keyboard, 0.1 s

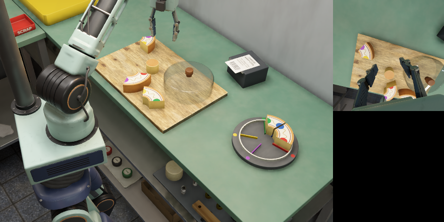R 4 909 1329, 0 100 0, 95 -1 -33, 76. Base. Camera 1054, 1 71 70, 100 -1 0

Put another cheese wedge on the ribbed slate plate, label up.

> a18 f3 w19 e1
